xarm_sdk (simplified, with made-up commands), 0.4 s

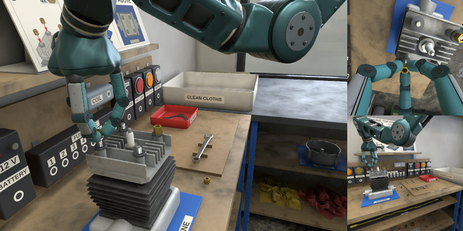R 404 423 1067, 0 0 -100, -100 -6 0, 8, tips 0 -13 152, 10 6 152, -11 6 152. Base. Camera 81 627 1231, 58 -72 -37, -79 -62 -4
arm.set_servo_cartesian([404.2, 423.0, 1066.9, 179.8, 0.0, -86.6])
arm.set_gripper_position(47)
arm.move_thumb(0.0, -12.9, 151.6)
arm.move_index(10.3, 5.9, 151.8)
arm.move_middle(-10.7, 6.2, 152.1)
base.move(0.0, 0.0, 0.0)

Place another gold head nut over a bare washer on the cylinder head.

arm.set_servo_cartesian([404.2, 423.2, 1055.5, 179.8, 0.1, -87.6])
arm.set_gripper_position(0)
arm.move_thumb(0.0, -5.8, 147.7)
arm.move_index(1.3, -1.1, 146.0)
arm.move_middle(-1.7, -0.8, 146.1)
base.move(0.1, 0.0, 0.0)
